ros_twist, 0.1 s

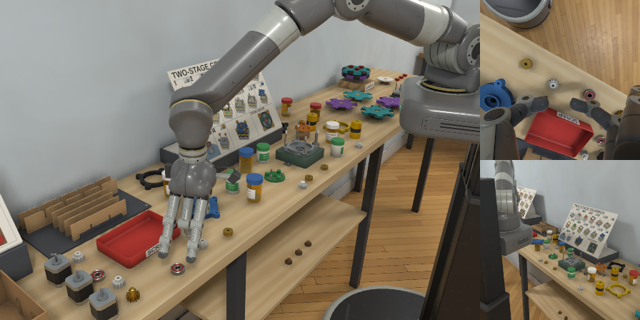R 576 453 72, -1 -1 -100, -9 100 -1, 34, tips 0 -31 158, 30 124 158, 0 27 160, -30 124 158. Base. Camera 221 1211 647, 28 -85 -44, -95 -32 1

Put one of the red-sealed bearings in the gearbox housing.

twist: {linear: {x: 0.017, y: 0.196, z: -0.066}, angular: {x: 0.00, y: 0.00, z: 0.00}}
gripper: {position: 0.034}
thumb: {thumb_x: 0.000, thumb_y: 0.000, thumb_z: 0.000}
index: {index_x: 0.000, index_y: 0.000, index_z: 0.000}
middle: {middle_x: 0.000, middle_y: 0.000, middle_z: 0.000}
ring: {ring_x: 0.000, ring_y: 0.000, ring_z: 0.000}
cmd_vel: {linear: {x: 0.000, y: 0.000}, angular: {z: 0.00}}
